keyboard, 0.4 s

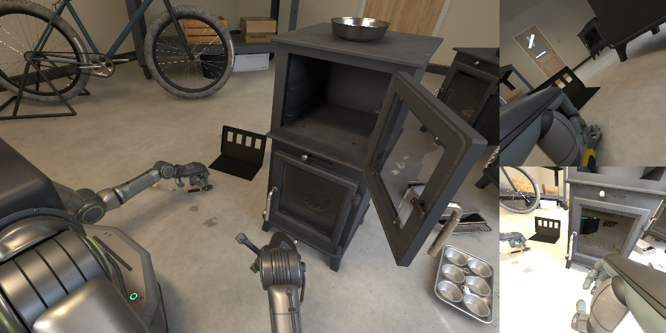R 53 658 461, -34 90 25, 59 0 81, 11, tips 21 35 128, 21 76 130, 8 52 89, -12 48 78, -26 46 71. L -197 884 1053, 30 93 24, -72 38 -58, 0, tips 25 -52 96, 21 -56 148, 7 -52 89, -12 -48 78, -27 -46 71. Camera 921, 2 59 81, 100 -3 0

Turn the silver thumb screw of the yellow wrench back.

R> x1 L> d1 f10
